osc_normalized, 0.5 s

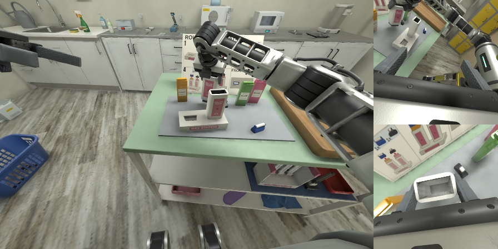R 631 -180 149, 47 -30 -83, -55 -84 -1, 68. L 397 203 323, -2 -94 -33, -93 -10 34, 110. Camera 120 -10 405, 69 -8 -72, -12 -99 0

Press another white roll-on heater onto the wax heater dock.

[-0.390, 0.481, 0.185, -0.002, -0.003, 0.465, -0.03, 0.000, 0.000, 0.000, 0.000, 0.000, 0.000, -1.00]
